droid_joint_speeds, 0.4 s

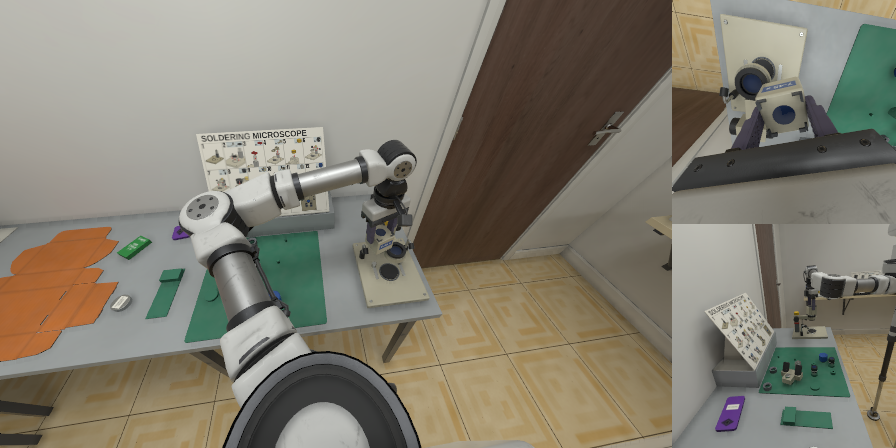R joints -33 93 80 115 83 97 76, 640 -184 218, 0 -1 -100, -36 93 0, 56. Torso joints 634. Base. Camera 250 -10 677, 69 -9 -72, -13 -99 0

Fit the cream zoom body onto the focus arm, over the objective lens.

[0.35, 0.05, 0.03, -0.20, 0.00, -0.02, 0.66, 0.58, 0.000, 0.000, 0.000, 0.000]
